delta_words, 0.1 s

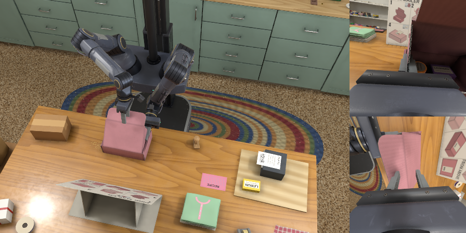R -260 1410 986, -5 97 -25, -21 -25 -94, 43. L -171 1536 943, -19 14 -97, -98 -3 19, 2. Base. Camera 1627, -1 82 58, 100 1 0

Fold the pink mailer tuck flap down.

R right 1 down 26 away 5 tipaway 0 open 1 L up 1 near 1 tipaway 1 close 2 B500500500
